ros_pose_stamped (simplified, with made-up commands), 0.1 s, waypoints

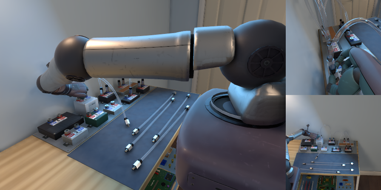R 783 -179 104, 59 -38 -71, -50 -86 4, 6, tips 18 32 107, 18 61 108, 7 46 62, -11 44 55, -22 42 50. Base. Camera 81 360 451, 46 -79 -40, -87 -49 -3
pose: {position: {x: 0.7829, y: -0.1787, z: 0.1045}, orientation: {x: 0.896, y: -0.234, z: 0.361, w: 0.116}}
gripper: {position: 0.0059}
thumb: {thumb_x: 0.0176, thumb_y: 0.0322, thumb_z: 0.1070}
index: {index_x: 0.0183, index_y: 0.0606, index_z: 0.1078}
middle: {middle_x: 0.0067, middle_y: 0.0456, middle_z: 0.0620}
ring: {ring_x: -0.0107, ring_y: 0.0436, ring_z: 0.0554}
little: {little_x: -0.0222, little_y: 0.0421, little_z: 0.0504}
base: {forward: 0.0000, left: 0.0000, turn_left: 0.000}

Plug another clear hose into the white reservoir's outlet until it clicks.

pose: {position: {x: 0.7821, y: -0.1760, z: 0.1041}, orientation: {x: 0.893, y: -0.234, z: 0.367, w: 0.115}}
gripper: {position: 0.0000}
thumb: {thumb_x: 0.0193, thumb_y: 0.0563, thumb_z: 0.0908}
index: {index_x: 0.0240, index_y: 0.0369, index_z: 0.0899}
middle: {middle_x: 0.0068, middle_y: 0.0456, middle_z: 0.0612}
ring: {ring_x: -0.0099, ring_y: 0.0440, ring_z: 0.0545}
little: {little_x: -0.0215, little_y: 0.0421, little_z: 0.0506}
base: {forward: -0.0001, left: -0.0004, turn_left: 0.000}
